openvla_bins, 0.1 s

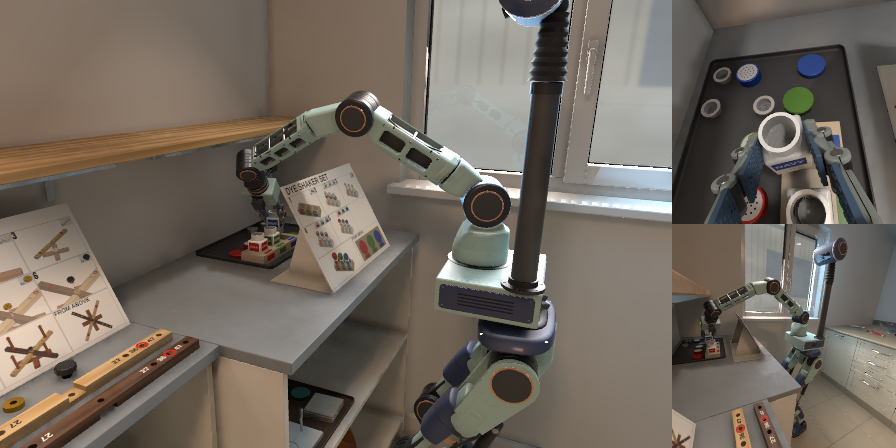R -197 -22 1598, 14 49 86, 98 6 -19, 43. Base. Camera 534, 1 -96 -28

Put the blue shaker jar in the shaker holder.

132 128 128 128 139 131 71 128 128 128
